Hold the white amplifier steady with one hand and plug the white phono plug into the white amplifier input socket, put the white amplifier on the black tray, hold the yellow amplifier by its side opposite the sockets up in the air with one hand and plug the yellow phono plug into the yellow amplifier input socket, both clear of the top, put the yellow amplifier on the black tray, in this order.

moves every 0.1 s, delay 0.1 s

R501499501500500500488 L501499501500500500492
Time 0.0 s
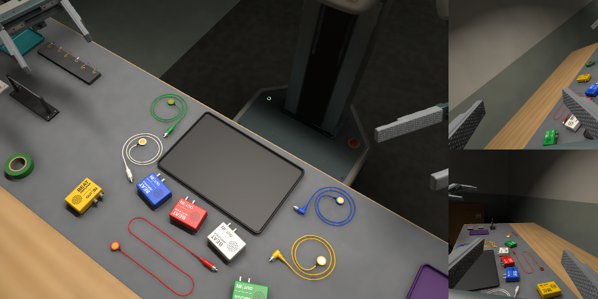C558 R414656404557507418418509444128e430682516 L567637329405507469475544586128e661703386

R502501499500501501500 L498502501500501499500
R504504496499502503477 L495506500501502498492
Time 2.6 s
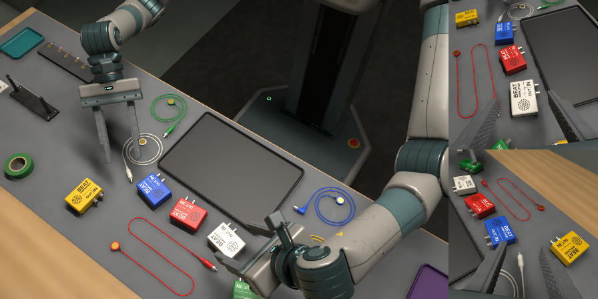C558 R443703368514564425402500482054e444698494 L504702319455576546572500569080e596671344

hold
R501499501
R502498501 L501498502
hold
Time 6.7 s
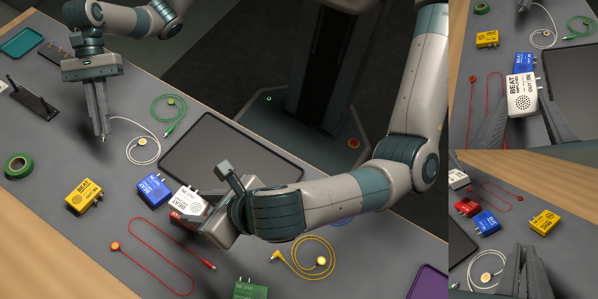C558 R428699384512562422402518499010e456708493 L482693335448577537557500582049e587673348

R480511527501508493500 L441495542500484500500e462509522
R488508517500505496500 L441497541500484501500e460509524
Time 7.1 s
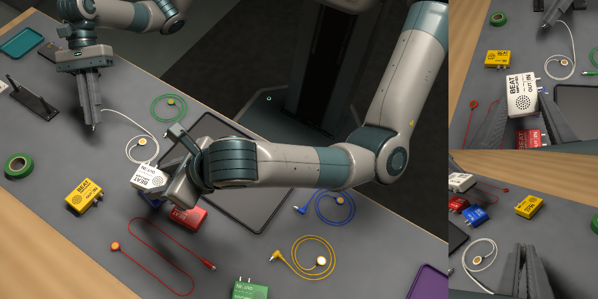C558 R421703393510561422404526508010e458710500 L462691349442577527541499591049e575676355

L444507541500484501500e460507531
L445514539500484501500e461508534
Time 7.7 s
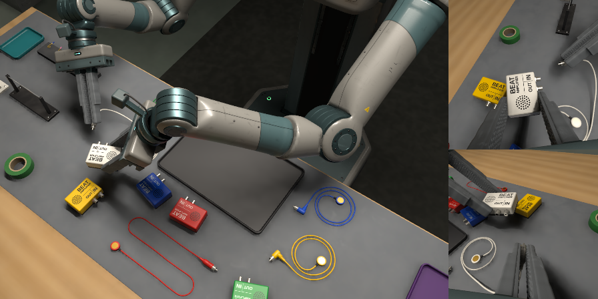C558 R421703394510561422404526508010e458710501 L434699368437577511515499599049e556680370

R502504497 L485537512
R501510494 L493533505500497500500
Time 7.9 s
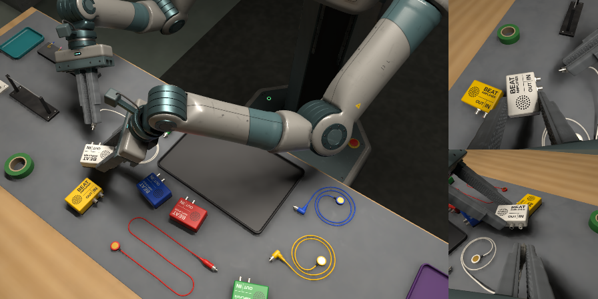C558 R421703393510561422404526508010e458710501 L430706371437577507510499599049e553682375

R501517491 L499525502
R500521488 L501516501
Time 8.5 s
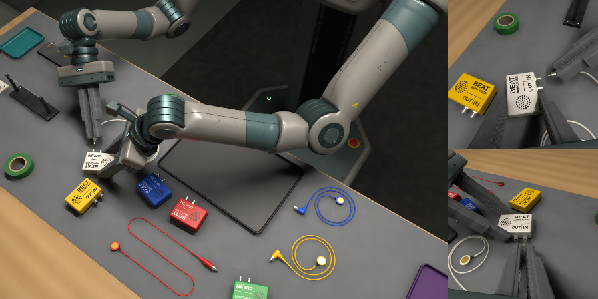C558 R420713388510561422404526508010e461712498 L428714372436577506509499600049e553686379

hold
hold
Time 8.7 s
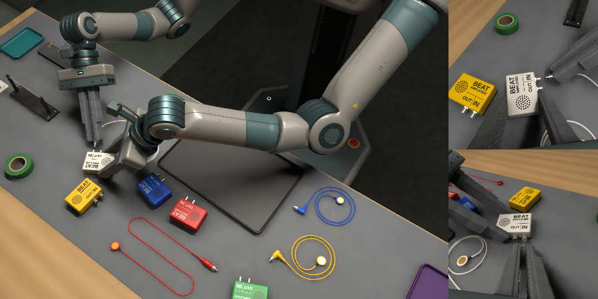C558 R420713388510561422404526508010e462712498 L428714372436577506509499600049e553686379

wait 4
R502498500
hold
hold
hold
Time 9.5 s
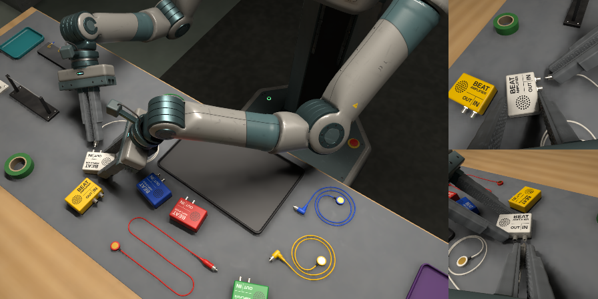C558 R421713387510561422404526508010e462712498 L428714372436577506509499600049e553686379

R501499498503500500500
R500499496505499499500
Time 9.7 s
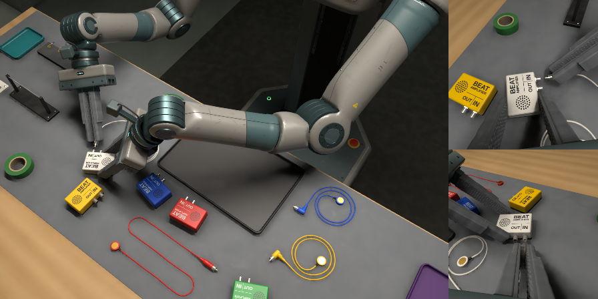C558 R421713387510561422404526508010e462712498 L428714372436577506509499600049e553686379

R500499495505499500500
R500500496 L501500500
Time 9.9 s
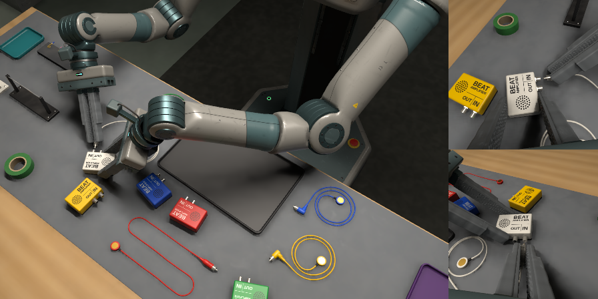C558 R421713387511564424404526509010e461711497 L428714372436577506509499600049e553686379

R500499497
R501499497
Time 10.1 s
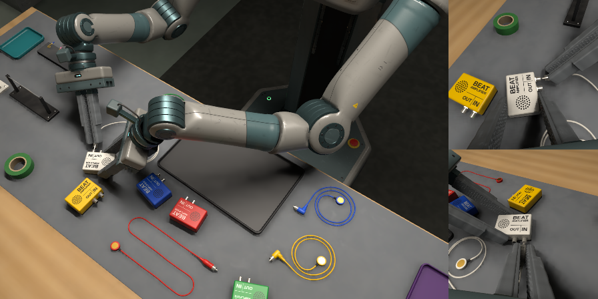C558 R420713386511565425404526509010e459710495 L428714372436577506509499600049e553686379

R501499496
R501499496
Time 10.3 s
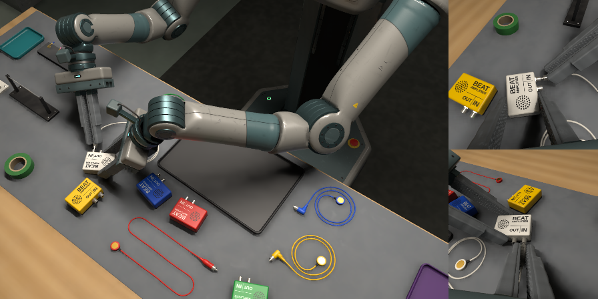C558 R420713385511565425404526509010e459710495 L428714372436577506509499600049e553686379

hold
hold
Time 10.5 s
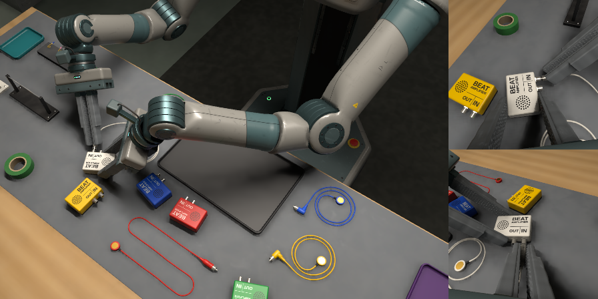C558 R420713385511565425404526509010e459710494 L428714372436577506509499600049e553686379

hold
R501498497 L501500501
R501498496499501500500 L501500502
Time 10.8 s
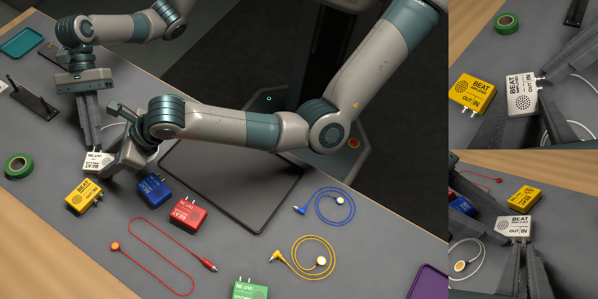C558 R420713385511565425404526509010e459710494 L428714372436577506509499600049e553686379

R501497495 L501500503500501500500
R501497494 L501500505501502500500
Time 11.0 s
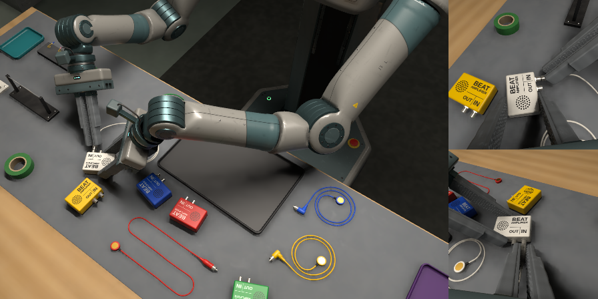C558 R420713384510565425404526509010e459710494 L428714372436577506508499600049e553686379

R501497494498500500500 L500500506
R502497494 L500500507501503500500
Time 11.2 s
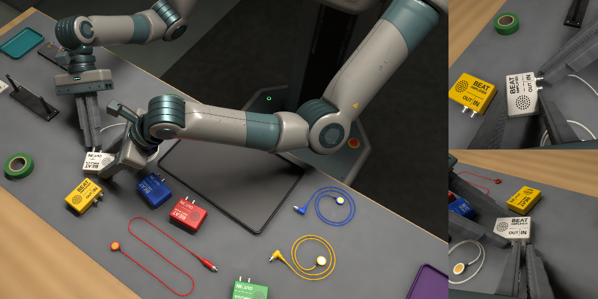C558 R420713384510565425404526509010e459710493 L428714372436577506509499600049e553686379

R502496494
R502496493 L500500508
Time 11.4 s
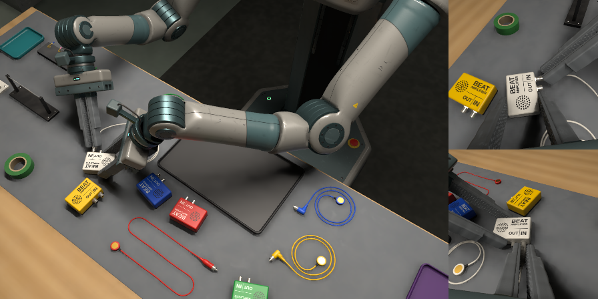C558 R420713384510565425404526509010e459710493 L428714372436577506509499600049e553686379

R502496492 L500500509501504500500
R502496492
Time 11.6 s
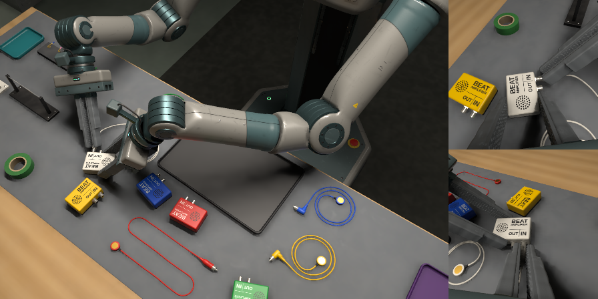C558 R420713383510566425404526509010e459710493 L428714372436577506508499600049e553686379

R502496492497500500500 L500501510
R502496493 L500501509
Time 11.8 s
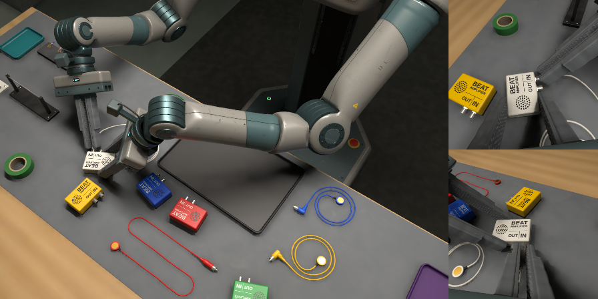C558 R420713383510566425404526509010e459710492 L428714372436577506509499600049e553686379

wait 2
R502496495498500500500 L500500507
R502497497 L500500505501502500500
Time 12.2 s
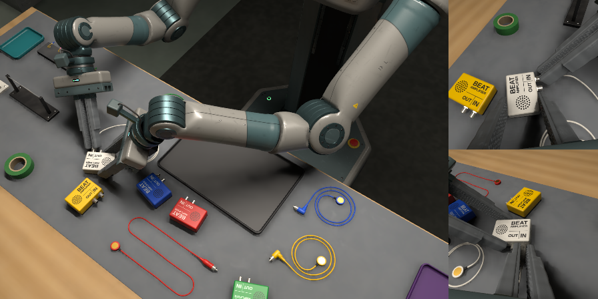C558 R420713383511565425404526509010e459710492 L428714372436576506509499600049e553686379

R502498498499500500500 L501499503500501500500
R502498500 L501499502
R502498500500500500500 L501499501500500500500
R502498501 L501499500
hold
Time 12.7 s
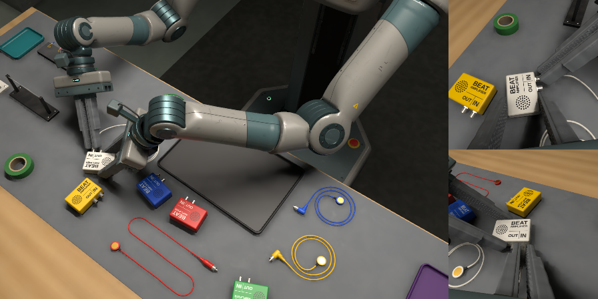C558 R420713383510565425404526509010e459710492 L428714372436577506509499600049e553686379

hold
R501498501500500500510
R501498501500500500508
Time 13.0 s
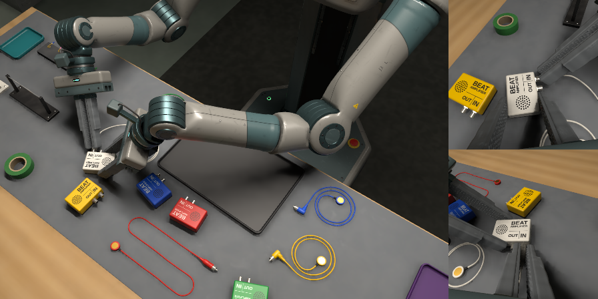C558 R420713383510566425404526510010e459710492 L429714372436576507509499600049e553686379

hold
R500496503
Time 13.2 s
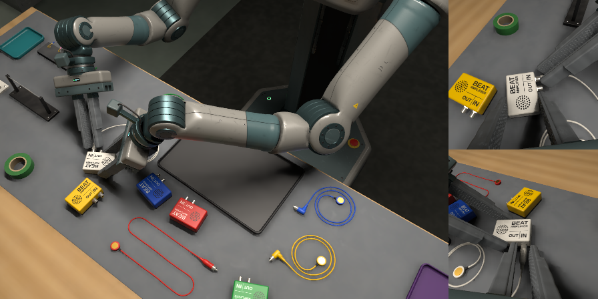C558 R420713383510566425404526510018e459710492 L428714372436577506509499600049e553686379

R500492506
R499483512
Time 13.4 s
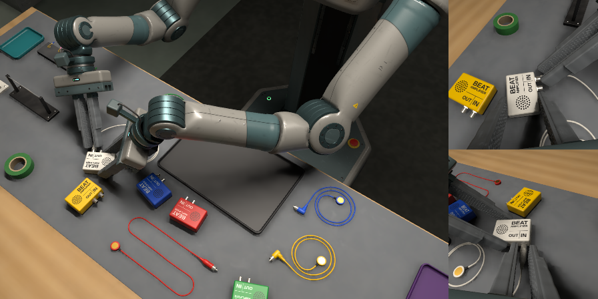C558 R420713383510566425404526510018e459710492 L428714372436577506509499600049e553686379

R499475518 L501498500
R498464524 L501495500
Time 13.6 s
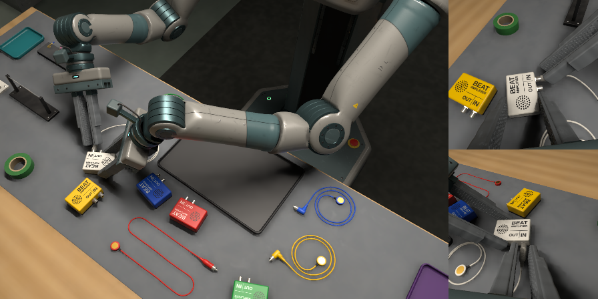C558 R420710385510566425404526510018e457709494 L428714372436577506509499600049e553686379

R498455527500499500500 L501489500e496497501
R496450524500498501500 L502478500
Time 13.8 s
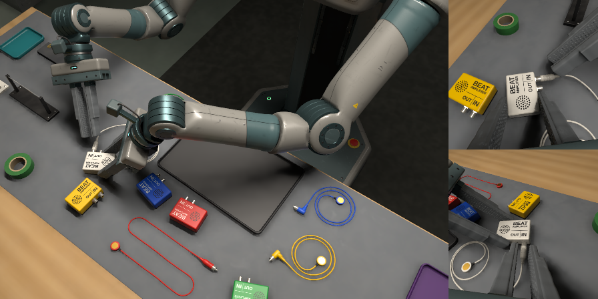C558 R419706388510565425404526510018e456708495 L428714372436577506509499600049e553686379

R495450516501496501512 L505468501500501500500
R492460499502492503500 L513460501500503500500
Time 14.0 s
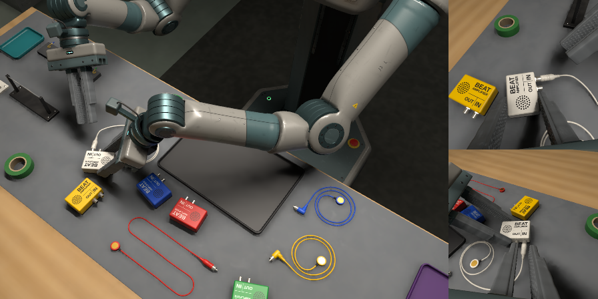C558 R418696393511566425404526509018e451704496 L429711372436577506509499600049e552684378

R489473482503488504517 L524456501500506500500
R486488462503483506500 L538458501500510500500
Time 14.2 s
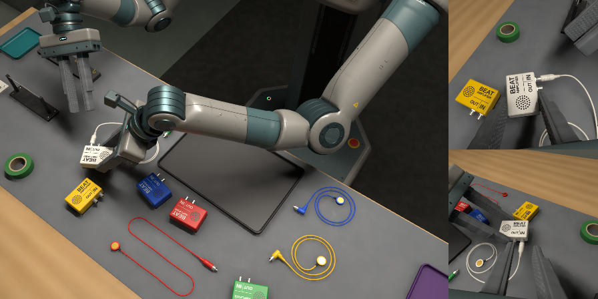C558 R417691394512566426403525506030e448702494 L430706372436577507510500600049e552683377

R484499449504480507514 L550462501500513500500e526499475
R482505441504478509500 L561471502500516500500e535504475
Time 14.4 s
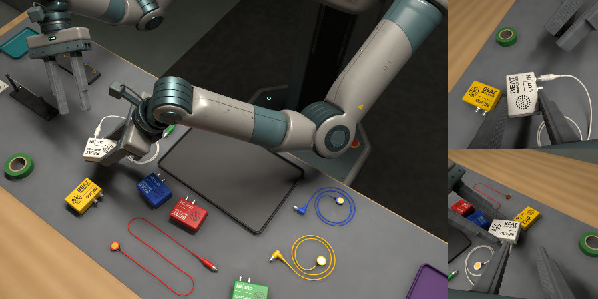C558 R414688387518569429402521495057e441693485 L437697372437577510516500599049e557682371

R481508439504477509513 L568480504501519500500e542507475
R483509442504477510500 L572490504501520500500e547509476
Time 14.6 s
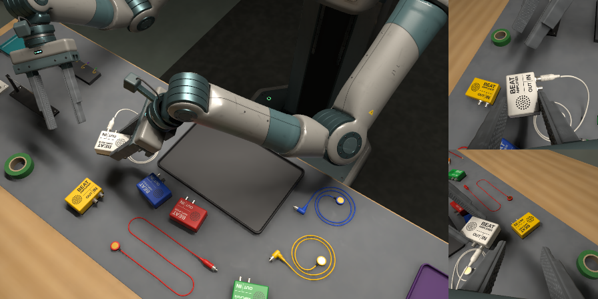C558 R412689379523571433403518486058e439689480 L444693372437577514522500598049e560683369

R487510448504477510514 L574498504501521499500e550511479
R495511459504477510500 L574507503501520499500
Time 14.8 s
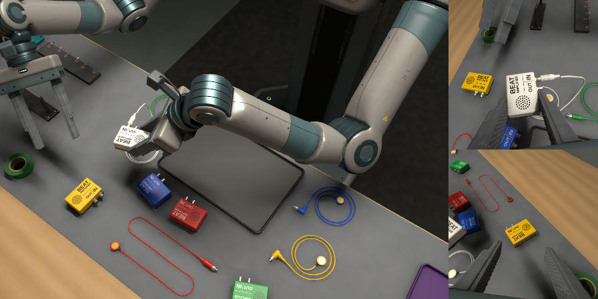C558 R408691367530574440406513470084e435676465 L458691373440576523535500594049e573686363

R502512470504477510514 L571515503501519499500
R510513481504478510500 L564526503501517500500
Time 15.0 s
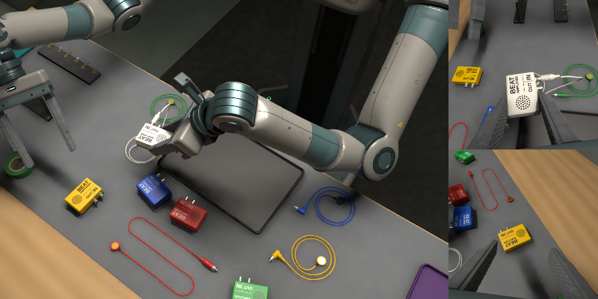C558 R407693360534577446410509457098e435667458 L470692373443577529545500589049e582688360

R514513488504478510500 L554534503500515500500
R517514493505477510500 L540541502500511500500
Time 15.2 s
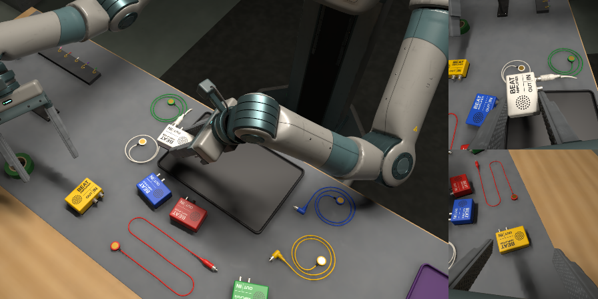C558 R407695357536579450414507449099e435665455 L478695373445577533552500586049e586689360

R517513495505477510500 L527541502500507499500e527518509
R517512496504479509500 L515537501
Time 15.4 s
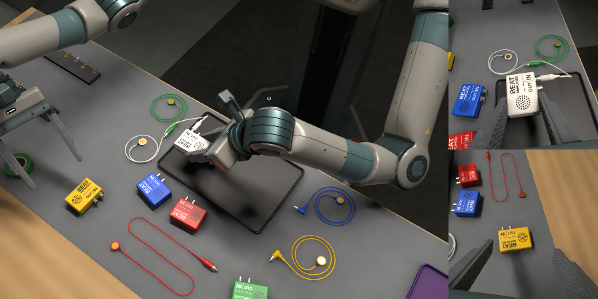C558 R410697356538582457421504438099e436661450 L485702374447577537558500582049e594692360

R515510497504482508500 L507529501
R512507498503486506500 L503518500500501500500
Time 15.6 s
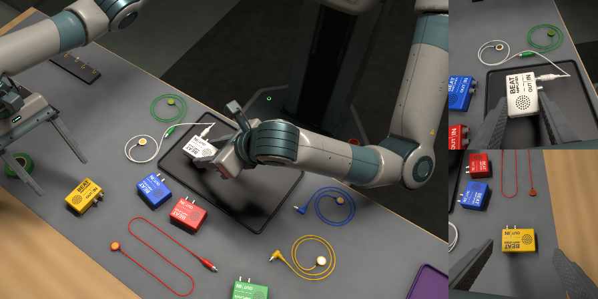C558 R413700355538586466432501427099e438656445 L489710374449577539560499580049e598696363

R508504499502491504500 L501510501
R505502500501495502500
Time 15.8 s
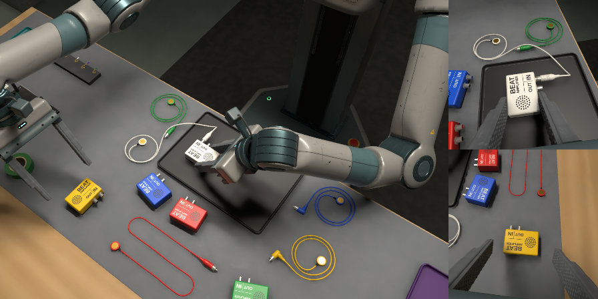C558 R415701354538587470437500422099e439655443 L489713374449577539560499580049e599697363

hold
hold
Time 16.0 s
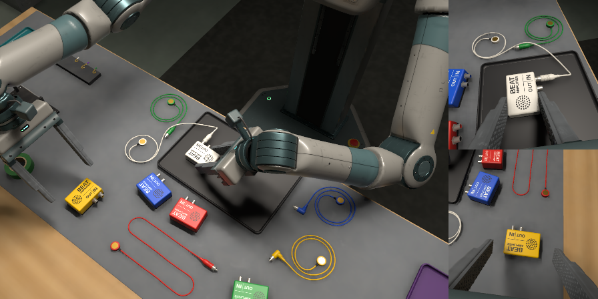C558 R416702354538588472440500420099e439654442 L489713374449577539561499579049e599697363

hold
hold
